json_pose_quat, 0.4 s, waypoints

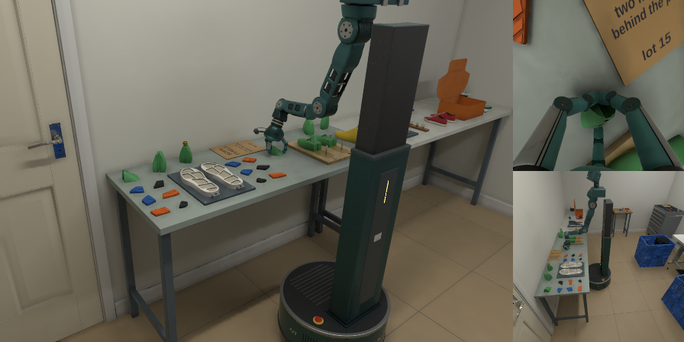R 492 38 20, 33 -12 -94, 44 -86 26, 38, tips 0 -7 152, 5 3 151, -59 34 152. Base. Camera -966 1275 776, 71 -56 -42, -61 -79 3
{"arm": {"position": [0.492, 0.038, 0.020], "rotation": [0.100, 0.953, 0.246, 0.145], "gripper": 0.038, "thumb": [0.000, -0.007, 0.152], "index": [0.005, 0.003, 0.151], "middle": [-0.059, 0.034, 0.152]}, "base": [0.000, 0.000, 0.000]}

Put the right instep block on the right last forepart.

{"arm": {"position": [0.493, 0.038, 0.034], "rotation": [0.100, 0.952, 0.248, 0.147], "gripper": 0.023, "thumb": [0.000, 0.006, 0.144], "index": [-0.012, -0.006, 0.139], "middle": [-0.036, 0.020, 0.153]}}
